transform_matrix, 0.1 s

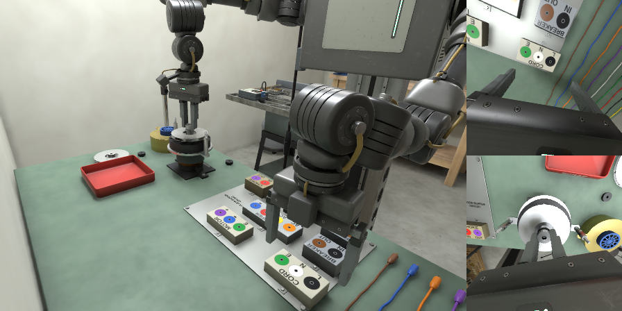R 451 -340 1009, 0 0 -100, 21 -98 0, 23. L 640 153 959, 0 0 -100, 0 100 0, 110. Base. Camera 956 278 1253, -69 -60 -40, -67 74 3
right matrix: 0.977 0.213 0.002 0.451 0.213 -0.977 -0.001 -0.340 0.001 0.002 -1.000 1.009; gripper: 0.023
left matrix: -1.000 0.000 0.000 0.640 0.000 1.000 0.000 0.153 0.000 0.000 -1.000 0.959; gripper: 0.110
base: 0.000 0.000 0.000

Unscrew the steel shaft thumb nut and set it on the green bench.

right matrix: 0.740 0.673 0.002 0.451 0.673 -0.740 0.000 -0.339 0.001 0.001 -1.000 1.008; gripper: 0.000
